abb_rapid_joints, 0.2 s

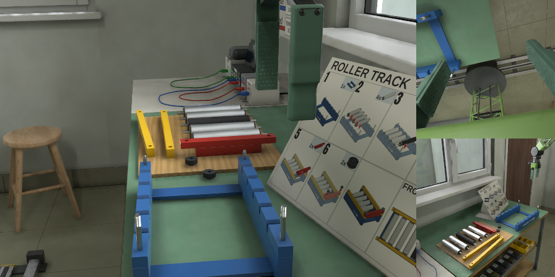R joints 16 30 106 0 44 -16, 771 -206 330, 0 0 -100, 0 -100 0, 104. Torso joints 699. Base. Camera 643 -634 434, 13 94 -32, 99 -14 -2
MoveAbsJ [16.1,30.3,105.9,0.0,43.9,-16.1], vmax, fine, tool0;
g_MoveTo 104.0;
Set_torso [699.0];
Set_base [0.0,0.0,0.0];

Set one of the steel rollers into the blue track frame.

MoveAbsJ [15.9,30.3,105.9,-0.2,43.8,-15.8], vmax, fine, tool0;
Set_base [0.0,8.7,1.0];
